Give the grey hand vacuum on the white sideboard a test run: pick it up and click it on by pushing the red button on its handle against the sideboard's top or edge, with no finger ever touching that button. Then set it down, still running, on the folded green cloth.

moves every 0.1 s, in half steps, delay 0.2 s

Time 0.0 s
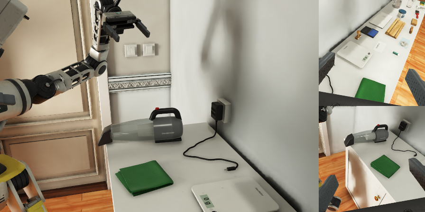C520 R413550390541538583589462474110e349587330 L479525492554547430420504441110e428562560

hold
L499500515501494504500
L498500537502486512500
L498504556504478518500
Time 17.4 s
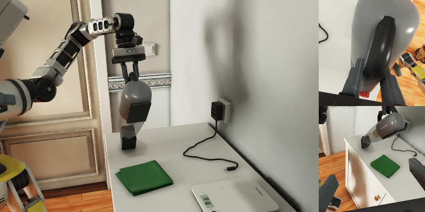C520 R413550390541538583589462474110e349587330 L478568483513596475406503465025e421525545

L523546422498500494500
L522548424498500494500
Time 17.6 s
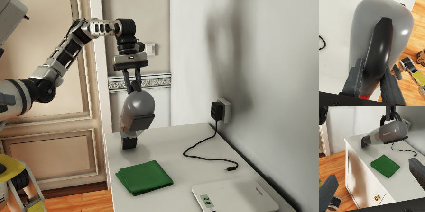C520 R413550390541538583589462474110e349587330 L481573474513596475406504465025e425522539

L521552427496500495500e549504453
L520558431496500495500e558522460
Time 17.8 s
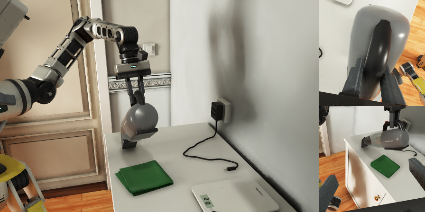C520 R413550390541538583589462474110e349587330 L483579466515596475406505465025e430520533

L520562436496500495500e556528461
L517566439495502498500e554534460
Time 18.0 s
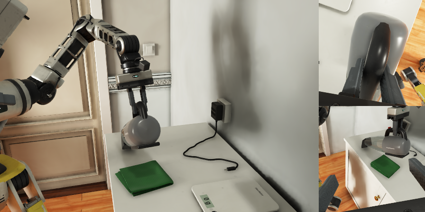C520 R413550390541538583589462474110e348586330 L485585458517595475406507465025e436522528

L515562446495502498500e547534464
L514556457e541536471
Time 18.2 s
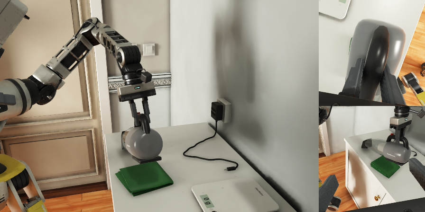C520 R413550390541538583589462474110e348587330 L488593451518595474406508466025e442525523

L511546466e531528474
L508538474496500499500
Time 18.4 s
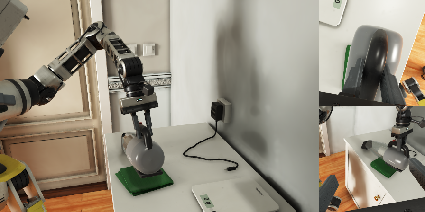C520 R413550390541538583589462474110e349587330 L489600445518595474406509467025e447529519

L504528482
L502518489497500499500e513516493
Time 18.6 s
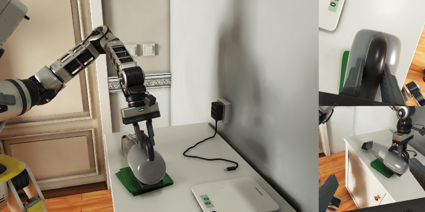C520 R413550390541538583589462474110e349587330 L491606442518595473406509467025e449531516

L501508496
L501508497
